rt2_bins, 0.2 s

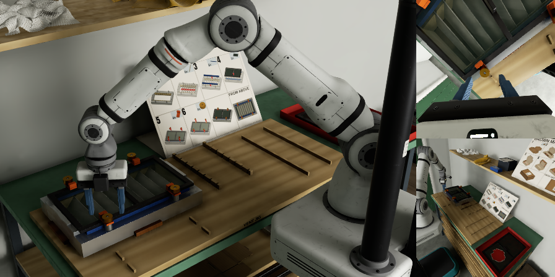R 466 434 128, 1 1 -100, -61 -79 -1, 60. Camera -490 947 886, 66 -58 -48, -66 -75 -1

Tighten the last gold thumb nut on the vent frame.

0 112 128 155 128 128 173 115
